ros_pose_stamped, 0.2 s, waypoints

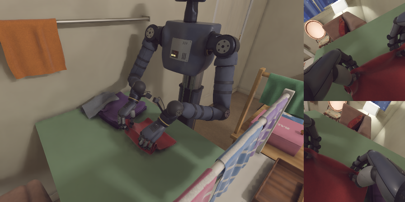R 497 -37 878, 11 23 -97, 98 -17 7, 7, tips 17 38 123, 21 60 125, 4 60 125, -13 58 122, -27 59 109. L 520 99 878, 3 -25 -97, -98 17 -7, 7, tips 16 -37 123, 21 -59 125, 4 -60 125, -12 -56 122, -28 -57 110. Base. Camera 919 458 1441, -66 -54 -53, -64 76 3
right_pose: {position: {x: 0.4971, y: -0.0366, z: 0.8776}, orientation: {x: -0.756, y: -0.642, z: -0.117, w: 0.054}}
right_gripper: {position: 0.0072}
right_thumb: {thumb_x: 0.0167, thumb_y: 0.0380, thumb_z: 0.1226}
right_index: {index_x: 0.0209, index_y: 0.0603, index_z: 0.1248}
right_middle: {middle_x: 0.0037, middle_y: 0.0602, middle_z: 0.1250}
right_ring: {ring_x: -0.0131, ring_y: 0.0580, ring_z: 0.1222}
right_little: {little_x: -0.0274, little_y: 0.0588, little_z: 0.1095}
left_pose: {position: {x: 0.5197, y: 0.0989, z: 0.8777}, orientation: {x: 0.637, y: -0.761, z: 0.104, w: 0.069}}
left_gripper: {position: 0.0073}
left_thumb: {thumb_x: 0.0160, thumb_y: -0.0372, thumb_z: 0.1233}
left_index: {index_x: 0.0213, index_y: -0.0592, index_z: 0.1252}
left_middle: {middle_x: 0.0037, middle_y: -0.0597, middle_z: 0.1248}
left_ring: {ring_x: -0.0123, ring_y: -0.0561, ring_z: 0.1221}
left_little: {little_x: -0.0276, little_y: -0.0574, little_z: 0.1096}
base: {forward: 0.0000, left: 0.0000, turn_left: 0.000}

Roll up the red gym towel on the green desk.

right_pose: {position: {x: 0.4970, y: -0.0366, z: 0.8772}, orientation: {x: -0.756, y: -0.642, z: -0.117, w: 0.054}}
right_gripper: {position: 0.0000}
right_thumb: {thumb_x: 0.0167, thumb_y: 0.0499, thumb_z: 0.1186}
right_index: {index_x: 0.0207, index_y: 0.0527, index_z: 0.1226}
right_middle: {middle_x: 0.0047, middle_y: 0.0561, middle_z: 0.1231}
right_ring: {ring_x: -0.0121, ring_y: 0.0560, ring_z: 0.1212}
right_little: {little_x: -0.0274, little_y: 0.0578, little_z: 0.1095}
left_pose: {position: {x: 0.5198, y: 0.0989, z: 0.8776}, orientation: {x: 0.637, y: -0.761, z: 0.104, w: 0.069}}
left_gripper: {position: 0.0000}
left_thumb: {thumb_x: 0.0169, thumb_y: -0.0503, thumb_z: 0.1190}
left_index: {index_x: 0.0203, index_y: -0.0503, index_z: 0.1222}
left_middle: {middle_x: 0.0038, middle_y: -0.0555, middle_z: 0.1231}
left_ring: {ring_x: -0.0123, ring_y: -0.0546, ring_z: 0.1219}
left_little: {little_x: -0.0276, little_y: -0.0569, little_z: 0.1096}
base: {forward: -0.0001, left: 0.0000, turn_left: 0.000}
